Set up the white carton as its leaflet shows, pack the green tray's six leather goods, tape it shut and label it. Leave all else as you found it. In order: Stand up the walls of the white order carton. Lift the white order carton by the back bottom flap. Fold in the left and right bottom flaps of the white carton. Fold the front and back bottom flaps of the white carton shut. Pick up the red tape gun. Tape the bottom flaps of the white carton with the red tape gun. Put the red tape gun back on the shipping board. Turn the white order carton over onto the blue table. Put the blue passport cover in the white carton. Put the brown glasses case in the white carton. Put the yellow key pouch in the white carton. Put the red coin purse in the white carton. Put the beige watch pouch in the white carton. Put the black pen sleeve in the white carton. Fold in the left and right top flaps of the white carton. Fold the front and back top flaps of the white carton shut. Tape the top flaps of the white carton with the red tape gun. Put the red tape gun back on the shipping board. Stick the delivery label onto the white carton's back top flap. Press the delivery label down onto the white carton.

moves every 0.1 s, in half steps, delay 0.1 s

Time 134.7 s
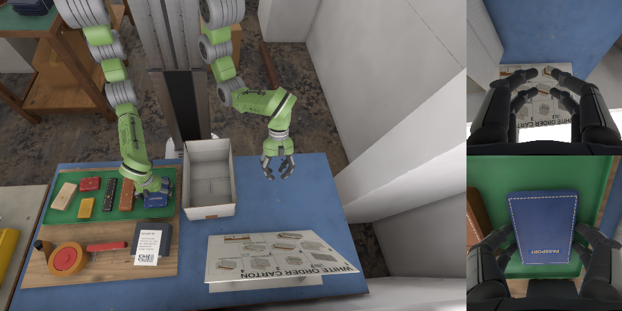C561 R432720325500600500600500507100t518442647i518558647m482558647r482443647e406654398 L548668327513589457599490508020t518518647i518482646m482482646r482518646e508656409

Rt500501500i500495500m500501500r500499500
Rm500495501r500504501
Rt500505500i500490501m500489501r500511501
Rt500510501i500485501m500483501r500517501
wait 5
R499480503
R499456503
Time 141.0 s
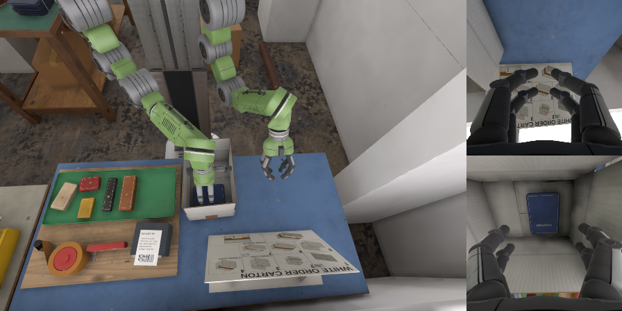C561 R486681323501600499509499400111t518436647i518563647m482564647r482437647e434624381 L548668327513589457599490508020t518518647i518482646m482482646r482518646e508655410

Re504492495
hold
hold
R472460503500490500500t500505499i500494500m500495500r500504499
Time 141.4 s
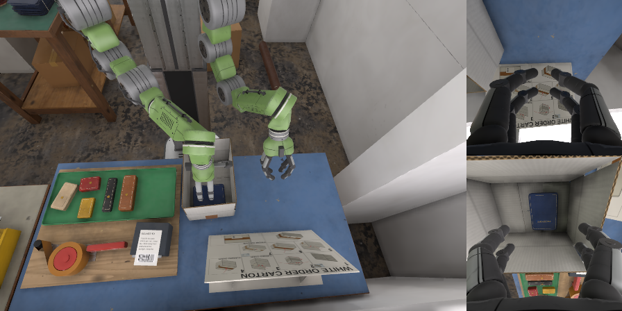C561 R486678323500600500509500400111t518436647i518563647m482564647r482437647e435624380 L548668327513589457599490508020t518518647i518482646m482482646r482518646e508655410

R441426504500476500500t500511499i500488500m500489500r500510499
R406438502500460500500t500511500i500488500m500488500r500511500
R379476502501450502500t500508500i500488500m500488500r500512500
R368498502501444502500t500505500i500488500m500488500r500513500
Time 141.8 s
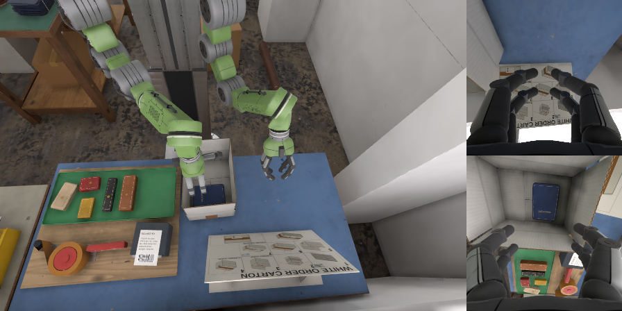C561 R476668323501600499525499403091t518446646i518553646m482554647r482446646e428621383 L549668327513589457599490508020t518518647i518482646m482482646r482518646e508655410

R366506503501440502500t500504500i500495500m500490500r500510500e437538526 Le501498497
R375522503501438502500t500506500i500495500m500495500r500505500e466524513 Le503506494
R384540502501438502500t500508500i500497500m500497500r500502500
R391558503501440502500t500499500i500495500m500496500r500505500
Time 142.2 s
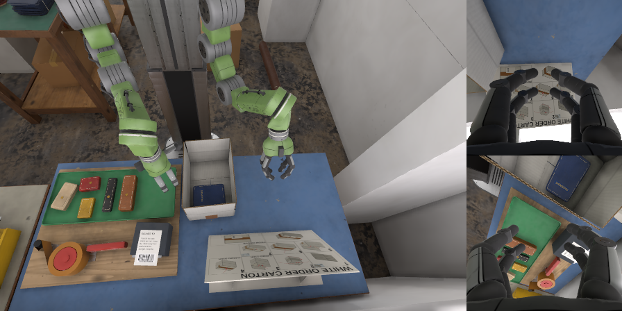C561 R449669323501600500563499422076t518453647i518544646m482543647r482458647e415627389 L548668327513589457599490508020t518518647i518482646m482482646r482518646e508655409

R398572504500440500500t500502500i500489499m500489499r500511499
R404580503501440502500t501500500i500499500m500499500r500501500
R406580502499440503500t500506500i500496500m500496500r500503500
R406580502498440501500t500503500i500505500m500505500r500494500
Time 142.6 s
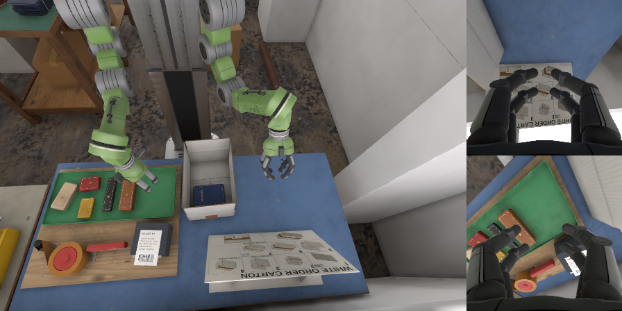C561 R425686323501600500592500462065t519456647i518537646m482537646r482464646e404643396 L548668328513589457599490508020t518518647i518482646m482482646r482518646e508656409

R411576502498440501500i500504500r500496500
R424564502498448501500m500504500
R440550502498460501500
R468528503499478503500
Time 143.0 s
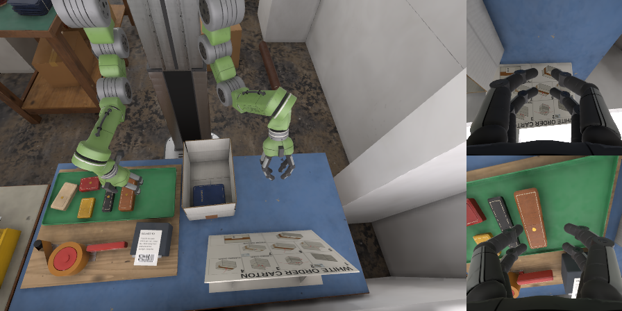C561 R408701323501600500600499501066t518459647i518541646m482540646r482460646e400652399 L548668327513589457599490508020t518518647i518482646m482482646r482518646e508656409

R488508502
hold
R501498502500500500500
R501498502
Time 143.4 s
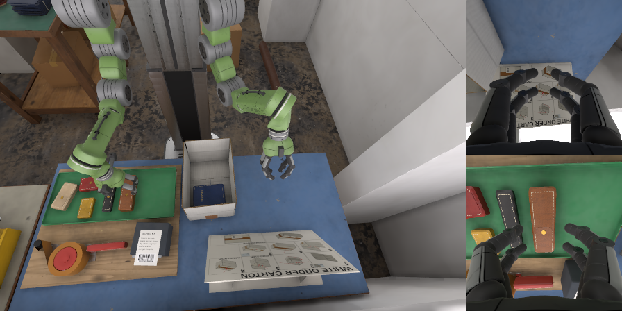C561 R405704323500600500600500507066t518459647i518541646m482541646r482460646e400653399 L548668327513589457599490508020t518518647i518482646m482482646r482518646e508656409

hold
R498502501
R498522501
R499542503
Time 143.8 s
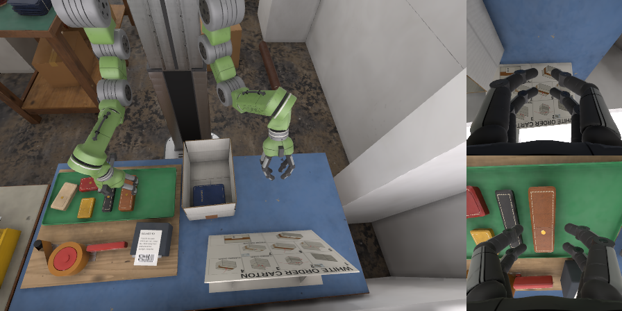C561 R405705323500600500600500507066t518459647i518541646m482541646r482460646e400653399 L548668327513589457599490508020t518518647i518482646m482482646r482518646e508656409

R499548503
R501540502
R500534500
R499530503
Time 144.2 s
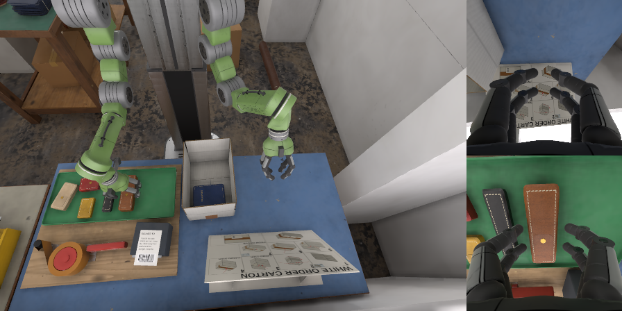C561 R405714322500600500600500507066t518459647i518541646m482541646r482460646e400656399 L548668327513589457599490508020t518518647i518482646m482482646r482518646e508656409

R499518503
hold
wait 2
Rt500505500i500495500m500495500r500505500
hold
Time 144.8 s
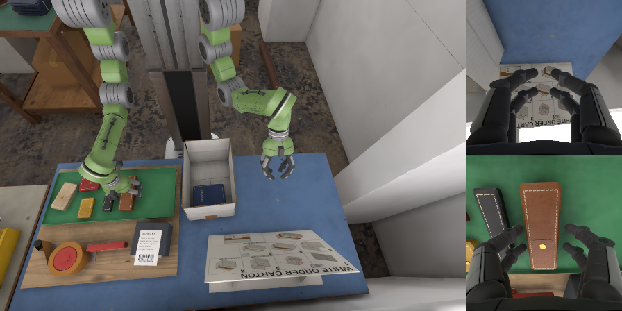C561 R405717323500600500600500507066t518459647i518541646m482541646r482460646e400657399 L548668327513589457599490508020t518518647i518482646m482482646r482518646e508656409

Rt500505500i500495500m500495500r500505500
Rt500505500i500495500m500495500r500505500
Rt500505500i500495500m500495500r500505500
Rt500505500i500495500m500495500r500505500
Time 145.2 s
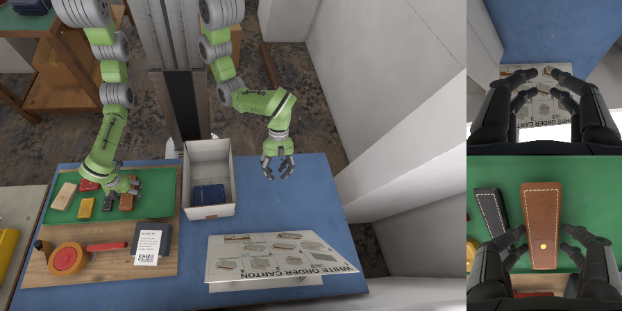C561 R405717323500600500600500507053t518466647i518534646m482534647r482466646e400657400 L548668327513589457599490508020t518518647i518482646m482482646r482518646e508656409

Rt500502500i500495500m500499500r500505500
Rt500503499m500496499
Rt500507498i500491498m500490498r500509498
Rt500510498i500486497m500485497r500513497
Rr500513497
hold
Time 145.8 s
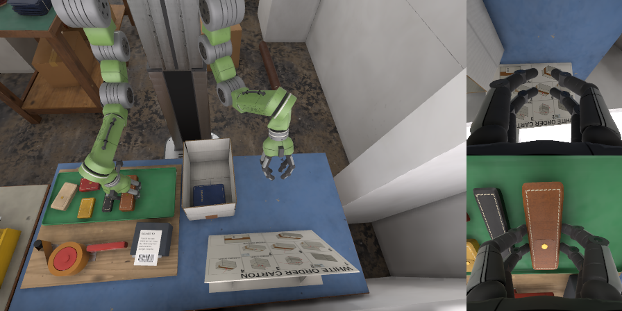C561 R405717323500600500600500507047t518469647i518532646m482532646r482469646e400657400 L548668327513589457599490508020t518518647i518482646m482482646r482518646e508656409

Rt500509498
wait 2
R498478501
R499454503
R504430503500502500500
R513416502500506500500
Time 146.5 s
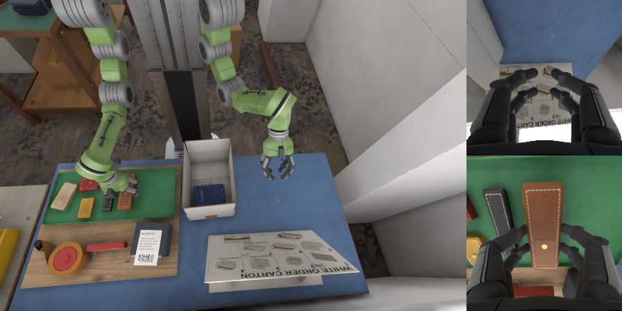C561 R405709323500600500600500507047t518469647i518532646m482532646r482469646e400655399 L548668327513589457599490508020t518518647i518482646m482482646r482518646e508656409

R538402498500522500500
R564398498500538500500
R582396497500550500500
R593396496502554499500
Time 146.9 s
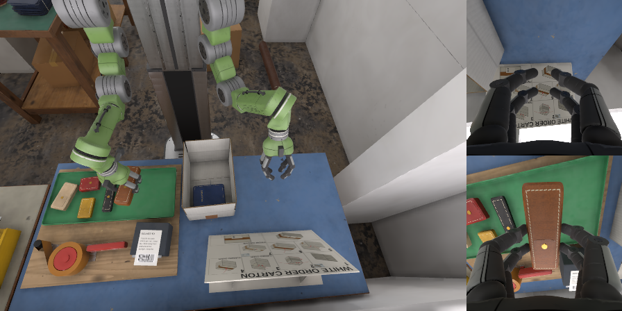C561 R414690322500600499599500488047t518469647i518532646m482532646r482469646e402647397 L548668327513589457599490508020t518518647i518482646m482482646r482518646e508656409

R598396498502556499500e532424467 Le500502500
R599400500501558497500e538434464 Le502504499
R606420501501562497500
R614444501502564499500e549456465
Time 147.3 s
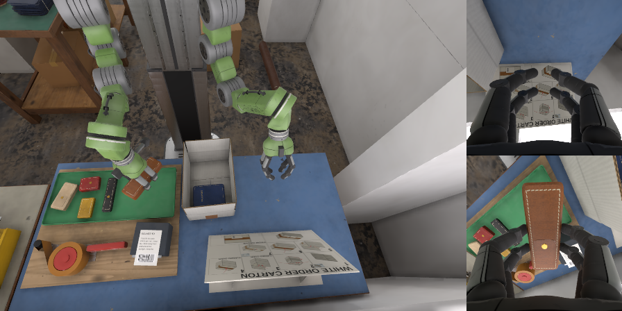C561 R435670322500600499586500448047t518469647i518532646m482532646r482469646e408632392 L548668327513589457599490509020t518518647i518482646m482482646r482518646e508656409

R619468503500566500500
R622488504499566498500
R623498506499566498500
R621500507499564498500
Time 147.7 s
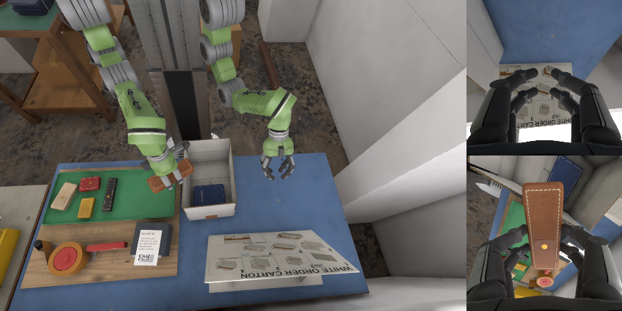C561 R464664322499600500547501412047t518469647i518532646m482532646r482469646e423622384 L548668327513589457599490509020t518518647i518482646m482482646r482518646e508656409

R616512507498562496500e562484476
R604530504498556496500e559502478 Le500496500
R567568503499538498500e536526488
R528600501498518496500
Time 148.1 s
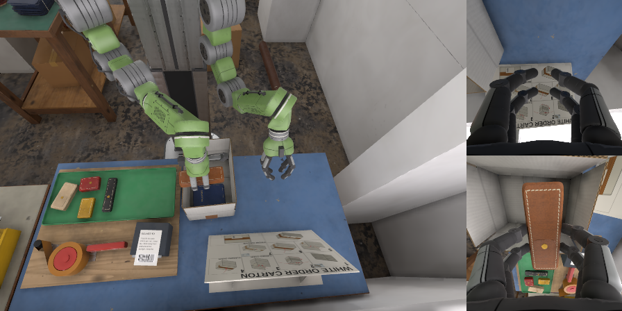C561 R486671323499600501511501401047t518469647i518532646m482532646r482469646e435621380 L549668327513589457599490509020t518518647i518482646m482482646r482518646e508656409

R503622501
R496620500
R494618501
R496612502
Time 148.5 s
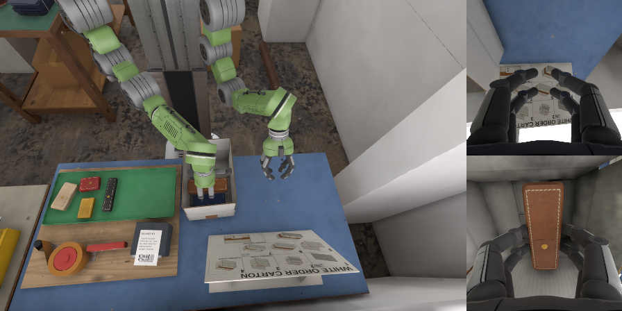C561 R486696323500600501508501400047t518469647i518532646m482532646r482469646e435632380 L548668327513589457599490508020t518518647i518482646m482482646r482518646e508656409

R498594501
R496576502
R496552500
R494532501
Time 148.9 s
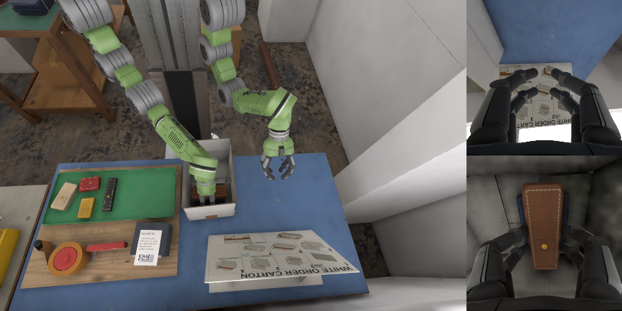C561 R487712323500600501508501400047t518469647i518532646m482532646r482469646e435637380 L549668327513589457599490508020t518518647i518482646m482482646r482518646e508656409

R496514502
R496506502498500501500
hold
hold
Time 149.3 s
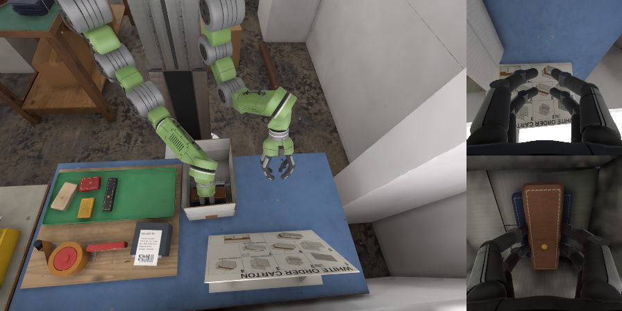C561 R486715323500600500508500400047t518469647i518532646m482532646r482469646e435639380 L548668327513589457599490508020t518518647i518482646m482482646r482518646e508656409

Rt500507499i500490498m500490498r500510498
Rt500502500i500497500m500497500r500503500
Rt500499500i500501500m500501500r500499500
Rt500499500i500501500m500501500r500499500
Rt500498500i500502500m500502500r500498500
Rt500498500i500502500m500502500r500498500
Rt500495500i500505500m500505500r500495500
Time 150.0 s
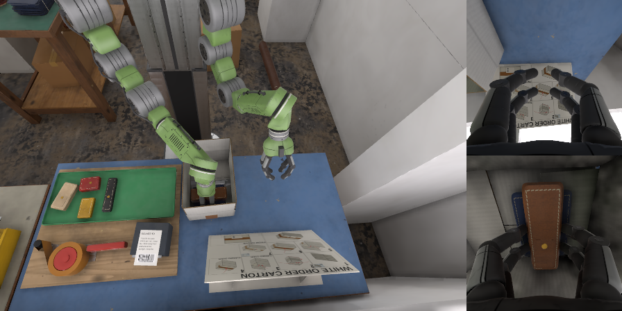C561 R486715323500600500508500400051t518466647i518534647m482534647r482467647e435639380 L548668327513589457599490508020t518518647i518482646m482482646r482518646e508656409

Rt500495500i500505500m500505500r500495500
Rr500496500
hold
hold
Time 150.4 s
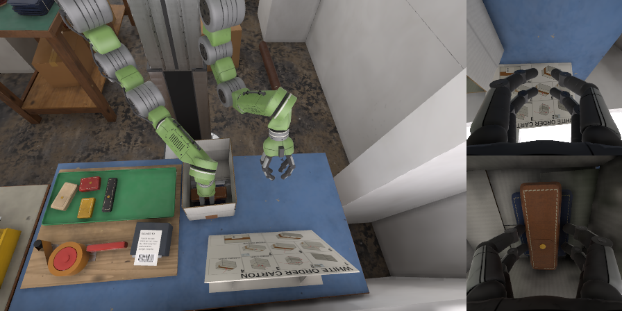C561 R486715323500600500508500400062t518461647i518539647m482539647r482461647e435639380 L548668327513589457599490508020t518518647i518482646m482482646r482518646e508656409

Rr500499500
R497494504
R497472504
R498446501
R498418501
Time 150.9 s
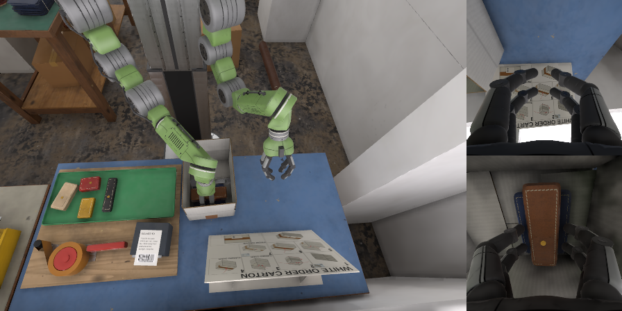C561 R486709323500600499508499400062t518461647i518539647m482539647r482461647e435637380 L548668327513589457599490508020t518518647i518482646m482482646r482518646e508656409

R498398501e500466500
R497384504e501460497
R496378502
R492378502503498501500
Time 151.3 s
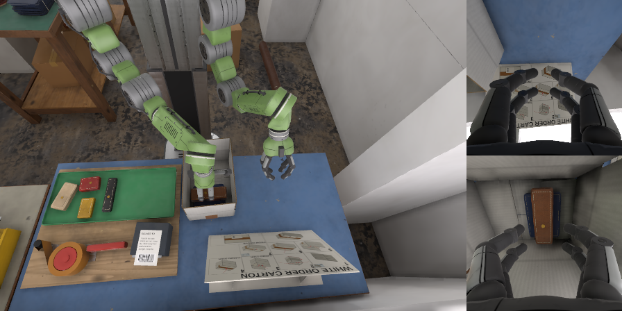C561 R486686323500600499508499400062t518461647i518539647m482539647r482461647e434629381 L548668327513589457599490508020t518518647i518482646m482482646r482518646e508656409

R479384500503494501500
R440414493500480500500
R400450489500468500500
R374478487501460502500
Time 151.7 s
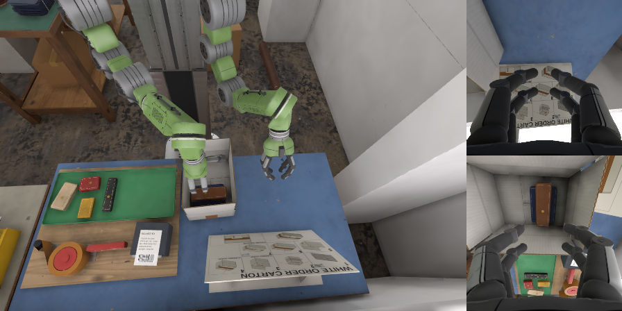C561 R475668321501600499521499402062t518461647i518539647m482539647r482461647e428622382 L549668327513589457599490508020t518518647i518482646m482482646r482518646e508656409

R366492485501456502500
R366506485501454502500e442528510
R370516485501454502500e447536507 Le502504495
R375528486502456504500
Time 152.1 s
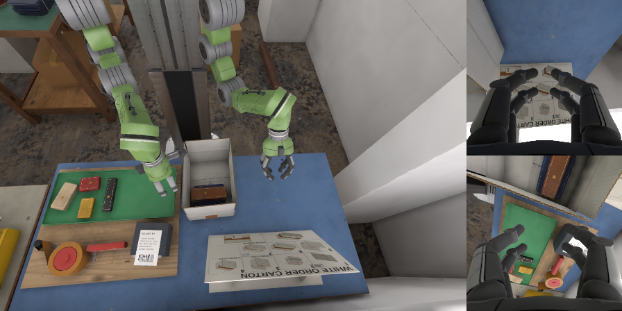C561 R448669318501600499552499414062t518461647i518539647m482539647r482461647e415628385 L548668327513589457599490508020t518518647i518482646m482482646r482518646e508656409

R380536486501456502500
R383546489501456502500
R385550488501456502500
R387550487499456503500
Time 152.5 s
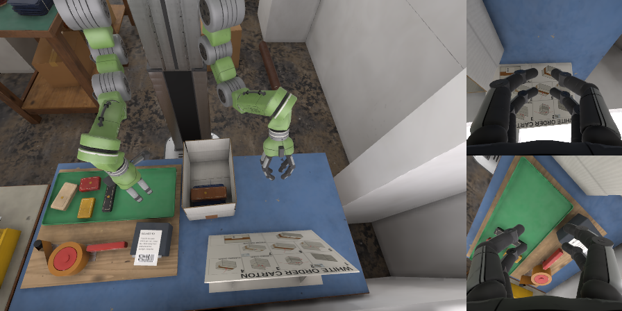C561 R423678314501600500576499435062t518461647i518539647m482539647r482461647e406636387 L548668327513589457599490508020t518518647i518482646m482482646r482518646e508656409

R388550489499458503500
R388550489498458501500
R388550489498456501500
R390548488499456503500
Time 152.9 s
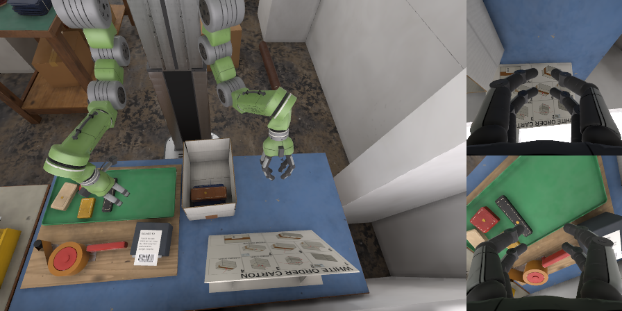C561 R400688311501600500593499462062t518461647i518539647m482539647r482461647e398645386 L548668327513589457599490508020t518518647i518482646m482482646r482518646e508656409

R390548488499456503500
R389548486498456501500
R391548487498458501500
R407540490498464501500
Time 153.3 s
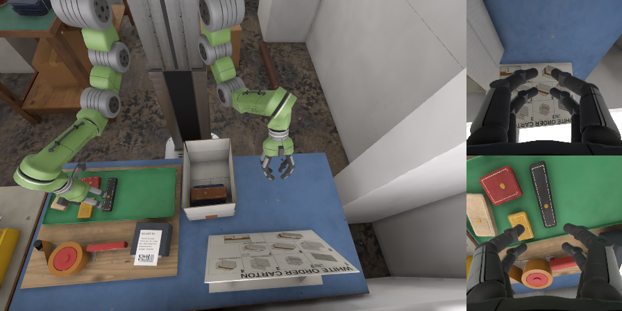C561 R376699308501600500600499493062t518461647i518539647m482539647r482461647e391651383 L548668327513589457599490508020t518518647i518482646m482482646r482518646e508656409

R428530492499472503500
R460516496499484503500
hold
hold
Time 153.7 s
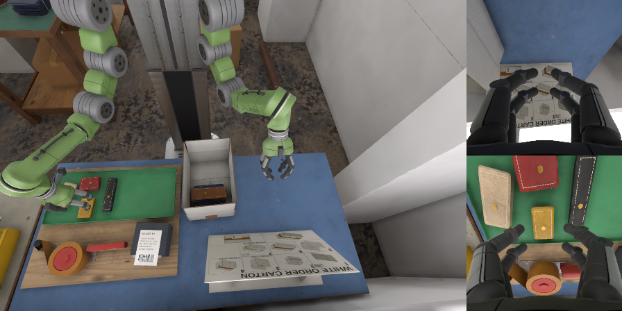C561 R366704307501600500600499507062t518461647i518539647m482539647r482461647e387652381 L548668327513589457599490508020t518518647i518482646m482482646r482518646e508656409

hold
hold
hold
hold
R503500501
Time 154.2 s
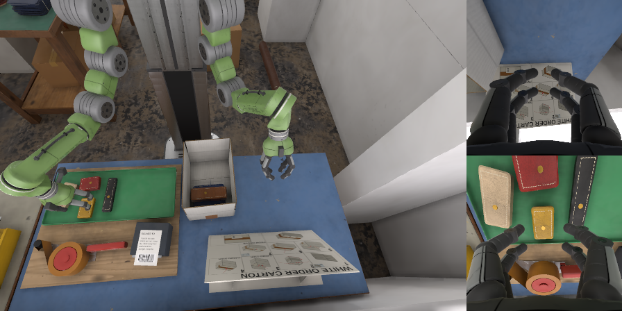C561 R367703307500600500600500507062t518461647i518539647m482539647r482461647e387652381 L548668327513589457599490508020t518518647i518482646m482482646r482518646e508656409

hold
hold
hold
R498526501t500499500i500501500m500501500r500499500e501498502 Le496490505
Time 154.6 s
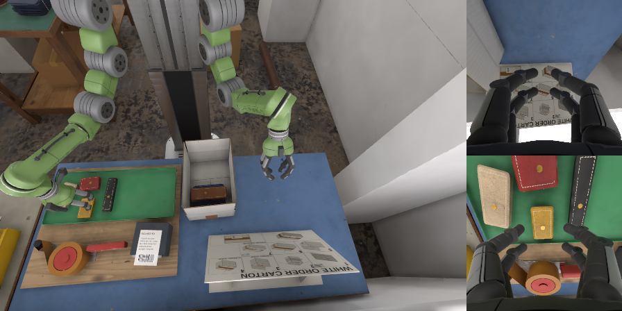C561 R367703307500600500600500507062t518461647i518539647m482539647r482461647e387652381 L548668327513589457599490508020t518518647i518482646m482482646r482518646e508656409

R497552499
R498558501
R498552501
R498544501
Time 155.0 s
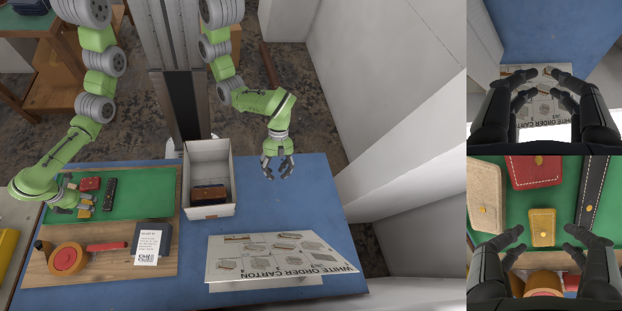C561 R367713307500600501600500507064t518460647i518540647m482540647r482460647e387653381 L548668327513589457599490508020t518518647i518482646m482482646r482518646e508655410

R499536503
R501520502
hold
hold
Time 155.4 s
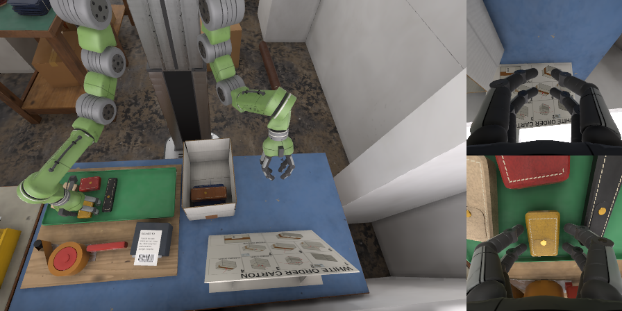C561 R366720307500600500600500507064t518460647i518540647m482540647r482460647e387655381 L548668327513589457599490508020t518518647i518482646m482482646r482518646e508655410

hold
Rt500503500i500497500m500497500r500503500
Rt500505500i500495500m500495500r500505500
Rt500505500
Rt500505500i500495500m500495500r500505500
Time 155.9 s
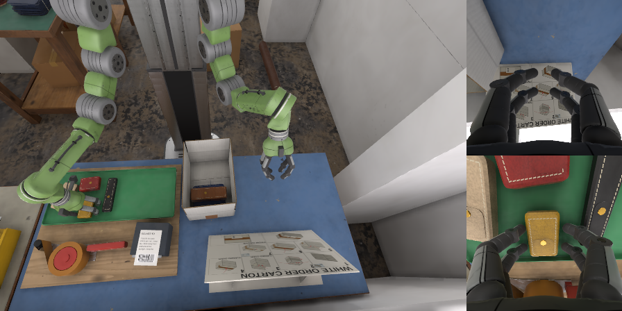C561 R367720307500600500600500507056t518464647i518536647m482536647r482463647e387655381 L548668327513589457599490508020t518518647i518482646m482482646r482518646e508655410

R499500503t500505500i500495500m500495500r500505500
Rt500505500i500495500m500495500r500505500
Rt500505500i500495500m500495500r500505500
Rt500501500i500499500m500495500r500505500
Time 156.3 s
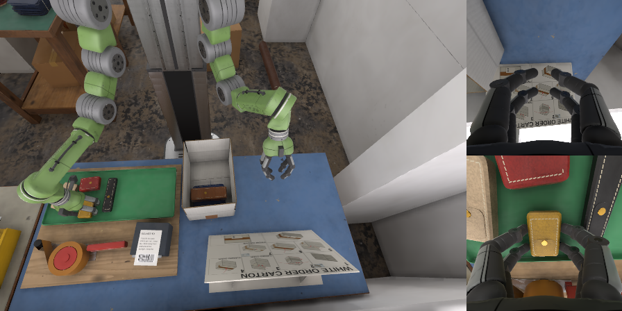C561 R366720307500600500600500507047t518469647i518532647m482532647r482468647e387655381 L548668327513589457599490508020t518518647i518482646m482482646r482518646e508655410

Rm500499500r500505500
Rt500504499i500495499m500496499r500504499
Rt500509498i500490498m500490498r500508498
Rt500512497i500485497m500485497r500513497
Rt500510497i500485497
Rm500486497
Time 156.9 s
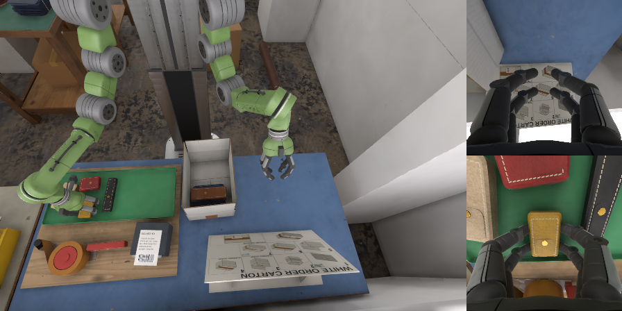C561 R367720307500600500600500507043t518472646i518531646m482530646r482471646e387655381 L548668327513589457599490508020t518518647i518482646m482482646r482518646e508655410

Rt500509498
hold
hold
R499480503
R501456502
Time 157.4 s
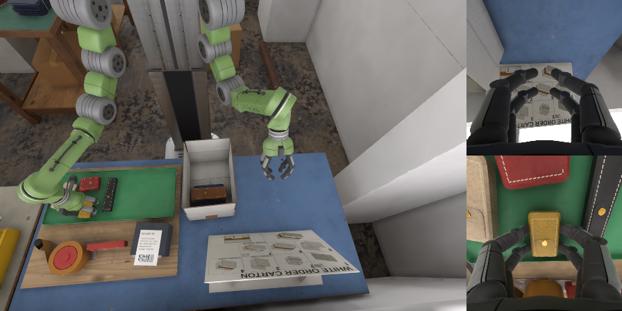C561 R366719307500600500600500507042t518472646i518530646m482529646r482471646e387655381 L548668327513589457599490508020t518518647i518482646m482482646r482518646e508655410

R505430502498502501500
R520416503500506500500
R555414510500520500500
R592420515500534500500
